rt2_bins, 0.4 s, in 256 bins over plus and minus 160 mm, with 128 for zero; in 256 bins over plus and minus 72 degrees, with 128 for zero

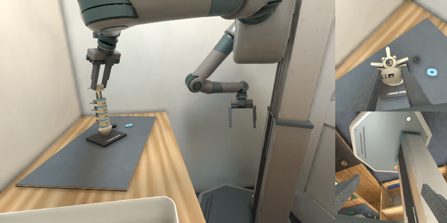R 45 -220 767, -10 52 -85, -99 0 12, 128. L 681 276 1073, 46 -9 -88, -19 -98 0, 42. Base. Camera 111 863 1192, 36 -88 -31, -93 -37 -2

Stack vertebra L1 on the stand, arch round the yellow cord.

0 128 128 128 128 128 128 0 129 128 121 128 128 128 191 128 128 128
